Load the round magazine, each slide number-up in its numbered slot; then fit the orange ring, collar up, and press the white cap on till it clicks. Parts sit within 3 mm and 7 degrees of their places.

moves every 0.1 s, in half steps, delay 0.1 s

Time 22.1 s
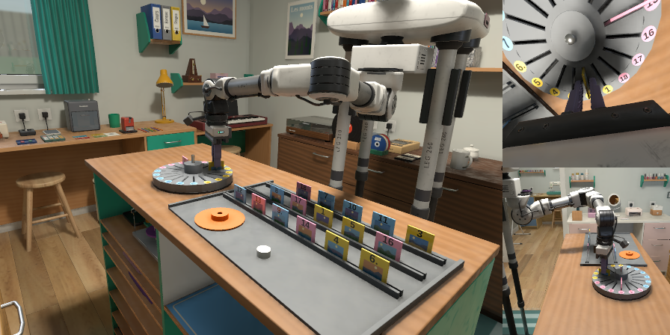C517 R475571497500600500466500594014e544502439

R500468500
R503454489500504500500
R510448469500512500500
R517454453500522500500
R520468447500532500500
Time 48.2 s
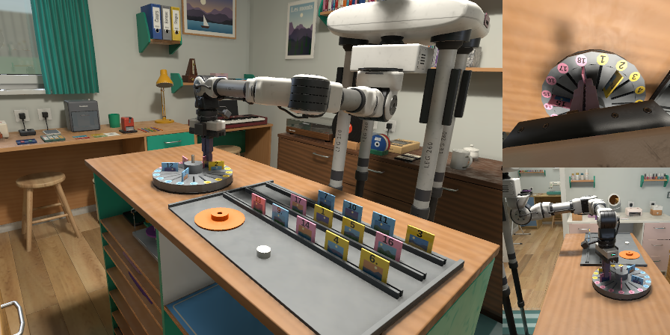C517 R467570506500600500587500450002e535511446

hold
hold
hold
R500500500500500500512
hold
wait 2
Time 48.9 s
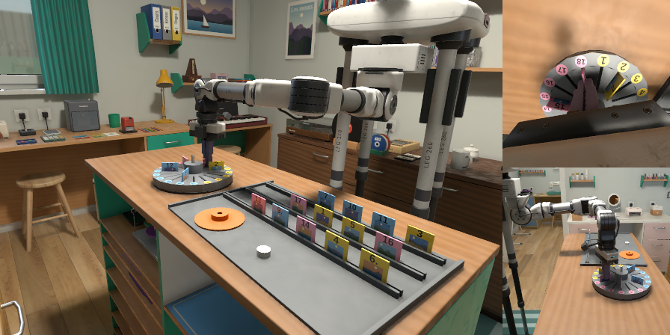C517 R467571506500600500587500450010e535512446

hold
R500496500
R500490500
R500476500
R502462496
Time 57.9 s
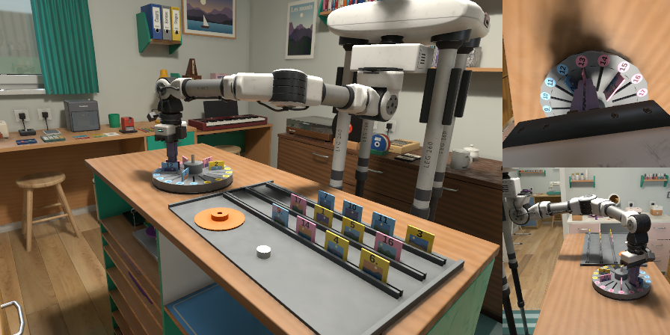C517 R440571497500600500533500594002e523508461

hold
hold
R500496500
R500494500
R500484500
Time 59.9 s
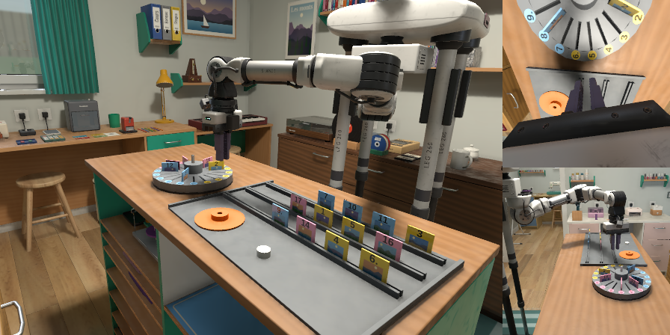C517 R487557460499600500561501579014e574500424

R591500427500518497500
R592500429500520500500
R593502427500520500500
R592502429499520499500
R589506429499518499500
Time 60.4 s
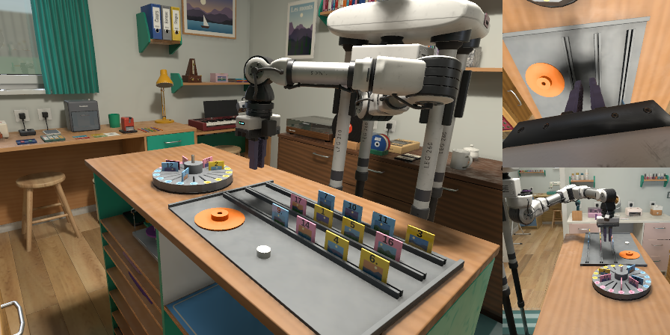C517 R510557442499600500574500568014e601502419

R586512431499516499500
R576520438500510500500
R559528452501506499500
R539532468
R518530487
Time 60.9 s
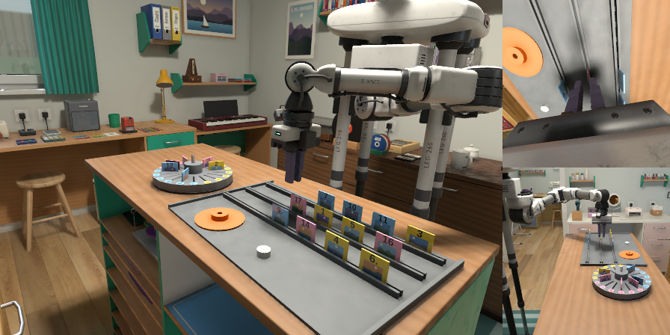C517 R528561427500600501580500560014e620506421

R504520496
hold
hold
hold
R500516500
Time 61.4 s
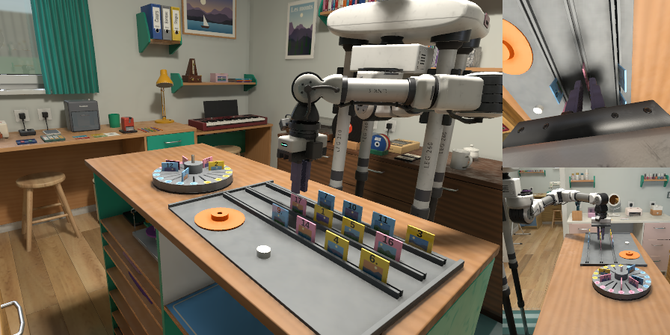C517 R530565426500600501580500560014e620508420

R499534499
R500538500
R500530500
hold
R500506500
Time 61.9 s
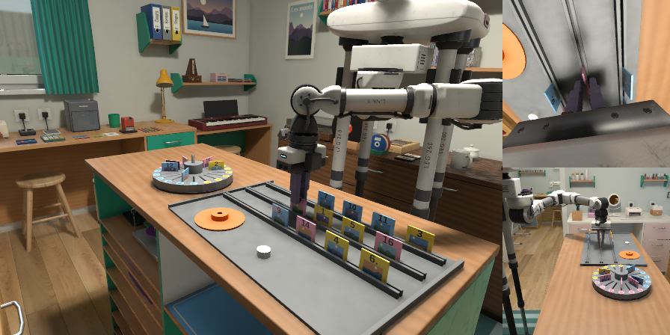C517 R529572426500600501580500560014e620511420

hold
R500500500500500500486
hold
hold
hold
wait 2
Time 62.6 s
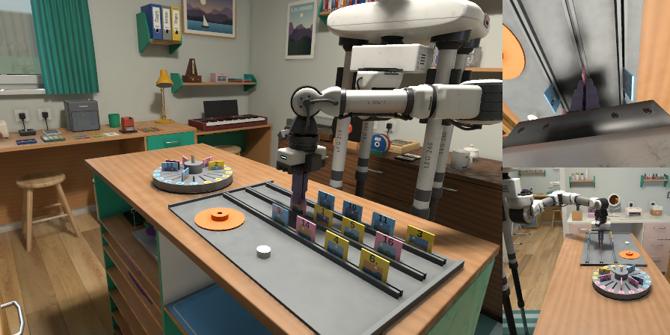C517 R529572426500600500580500560002e620511420

R500498500
R500494500
R500482500
R500466500
R495442507
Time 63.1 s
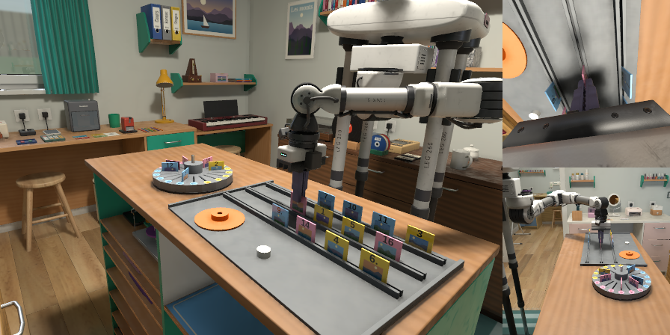C517 R530568426500600500580500560002e620509420

R486420515500504500500
R470412535500510500500
R450422558500516500500
R434446580499522499500
R424468589500528500500
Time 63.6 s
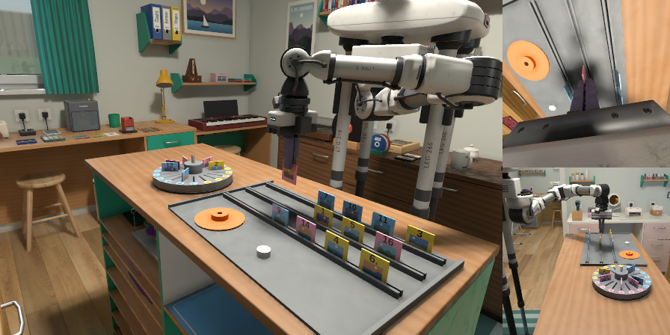C517 R521550436500600500586500551002e610499420

R422486593500530500500
R421494595501530501500e395500502
R422500596500530500500
R419500596500528500500
R421500595500528500500
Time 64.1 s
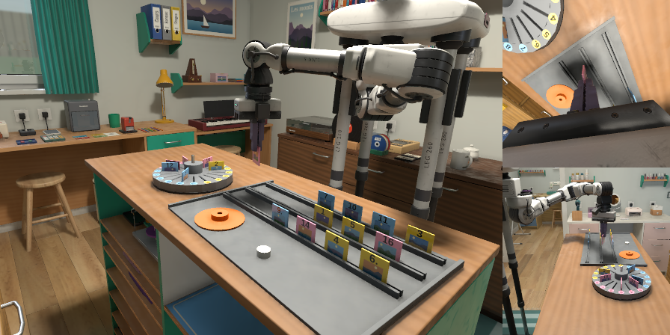C517 R501548460501600500596499528002e583497422

R421500595501530501500
R421502595501530501500
R421500595501530501500
R421500595499530501500
R421500595499530501500
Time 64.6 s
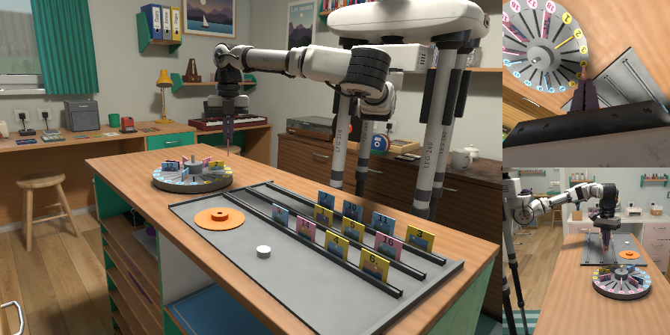C517 R481548484501600500600499502002e556497432

R421506595501528501500
R422512593501524501500
R430522584501518501500
R442534570499510501500
R459548547500504500500
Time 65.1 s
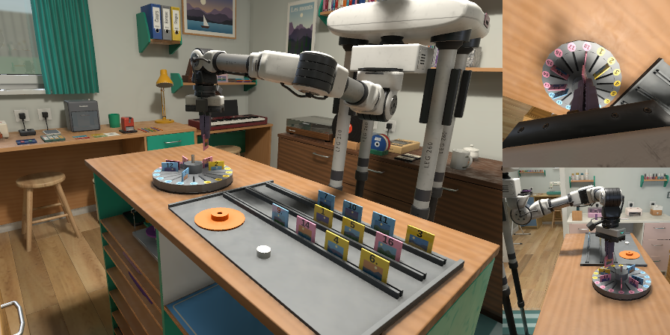C517 R463552505501600500599499484002e534500449

R480558523
R494556505501500501500
R501542499
R499524499
hold
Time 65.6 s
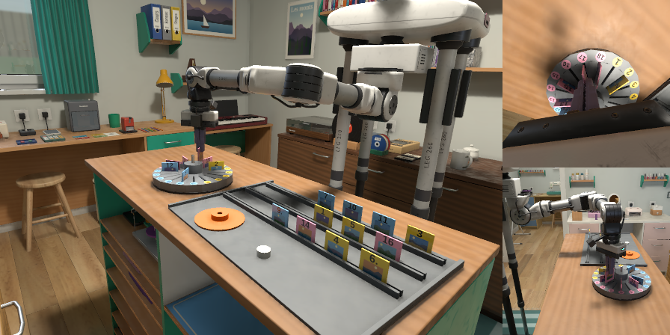C517 R461564508500600500599500483002e531505451

R500502500
hold
hold
R500506500
R501512501
R501518501
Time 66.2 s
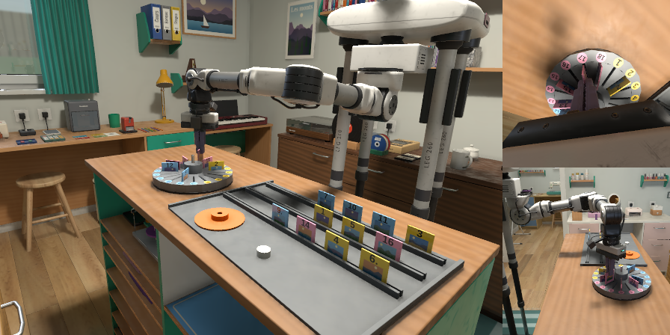C517 R461565509500600500599500483002e531506451

R500520500
R500522500
R500522500
R500518500
R500514500
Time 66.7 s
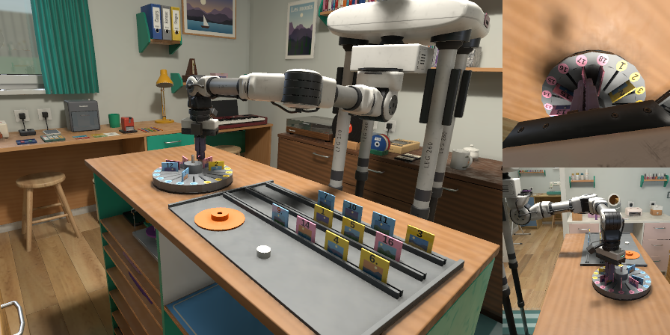C517 R461570509500600500599500483002e531509450

R500508500
R500504500
hold
hold
R500500500500500500512
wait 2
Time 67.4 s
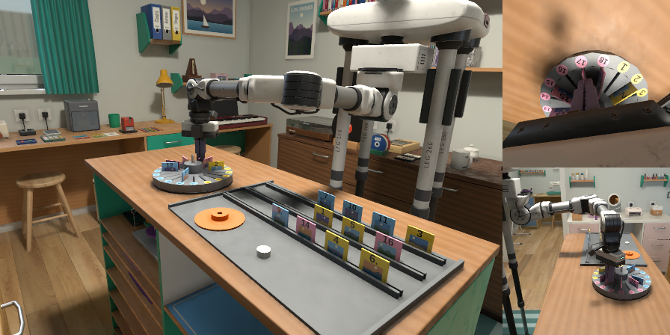C517 R461571509500600500599500483002e531509450

hold
hold
hold
R500498500
R500494500
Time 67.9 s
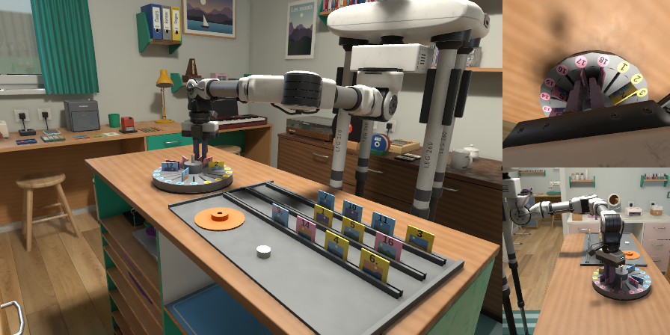C517 R461571509500600500599500483014e531509450

R500484500
R500470500
R509456492
R522446480
R545450460500494500500
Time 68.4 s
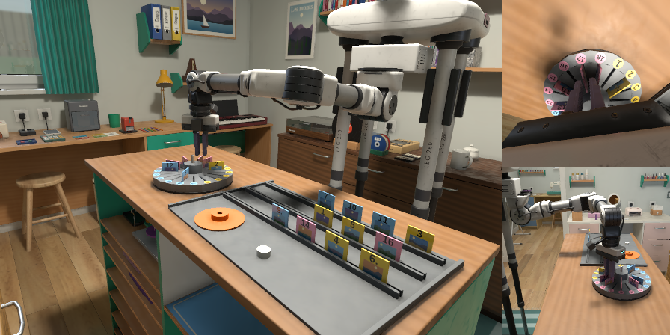C517 R463563507500600500599500483014e533505449

R567460443500486500500
R582476430500480500500
R588486424500476500500
R588494422501474499500
R588500422500472497500
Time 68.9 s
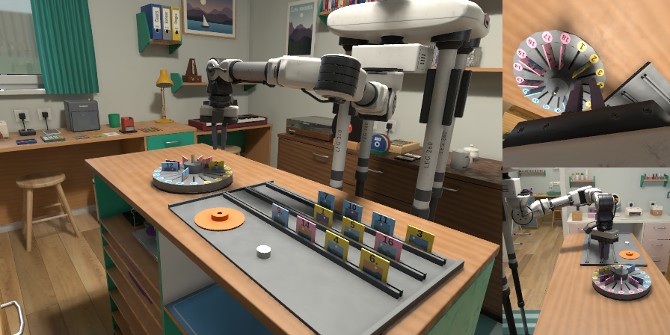C517 R482557490499600500600501500014e553500433

R589500423499472499500
R589500423499472499500e608502452
R589500423500472500500
R588502422501474499500
R589502423501474499500
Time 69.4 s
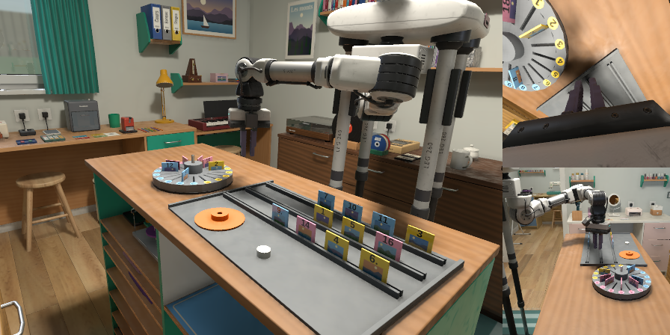C517 R504557471499600500597501524014e581500422

R588500424501472499500
R588500424499472499500
R588500422499474499500
R588500422499474499500
R588502422500472500500
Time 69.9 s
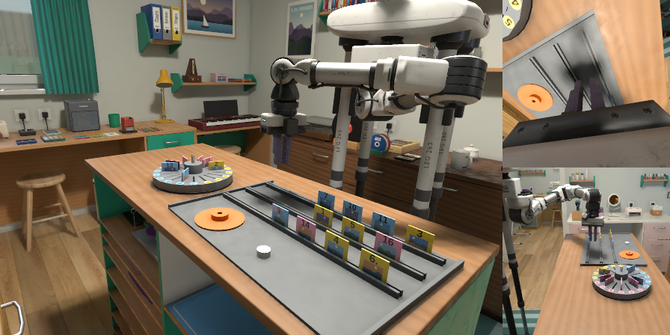C517 R526557452500600500589500545014e612501420

R588506424500474500500
R585512427500478500500
R573520435499486499500
R558530448500492497500
R536532468
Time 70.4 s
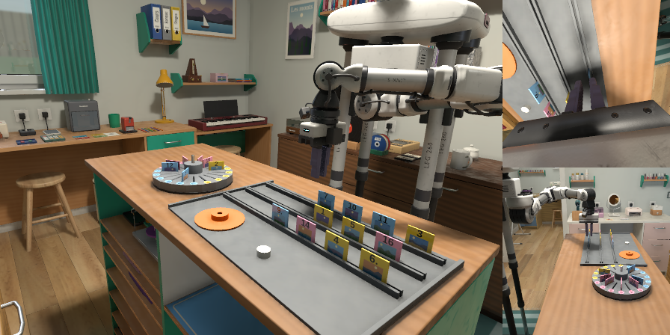C517 R545561435500600500581500559014e636505426

R516528485
R504520496
hold
hold
hold
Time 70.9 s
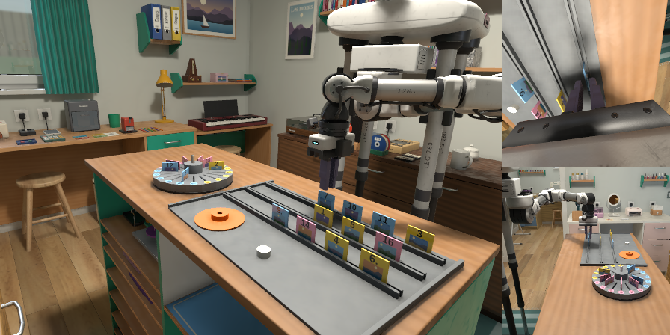C517 R547565433500600500580500560014e638508427

R500516500
R500532500
R500538500
R500528500
R500514500
hold
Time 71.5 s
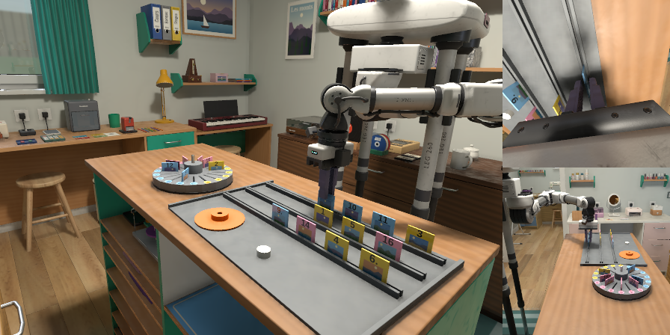C517 R548571433500600500580500559014e638511426

hold
R500500500500500500486
hold
hold
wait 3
R500498500
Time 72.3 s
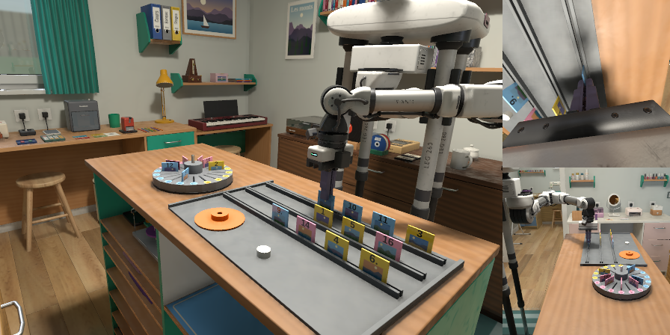C517 R548572433500600500580500560002e638511426

R500494500
R500482500
R500466500
R494442502
R481418509500502500500
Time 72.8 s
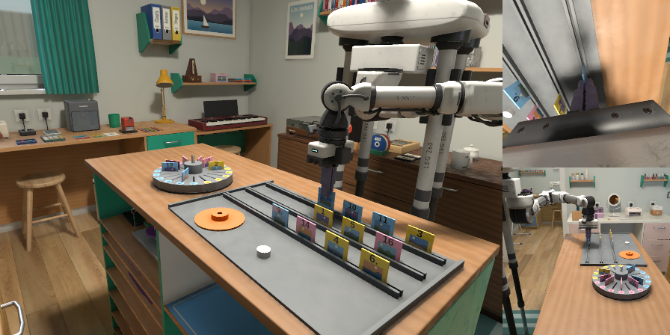C517 R548567433500600500580500560002e638507427

R456412520500506500500
R429424534500512500500
R407446543500516500500
R394468549500518500500
R389484550500518500500
